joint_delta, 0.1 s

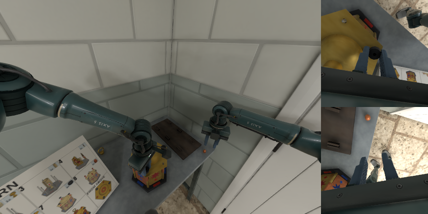R joints 69 53 -75 96 -102 89 70, 479 -283 162, 0 0 -100, -48 -88 0, 31. L joints 109 14 -124 110 -81 58 144, 373 36 166, 0 0 -100, -83 55 0, 23. Torso joints 489. Base. Camera 119 -6 619, 85 -6 -53, -7 -100 0

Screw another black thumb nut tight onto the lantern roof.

L495498496498494496503490 B500500500
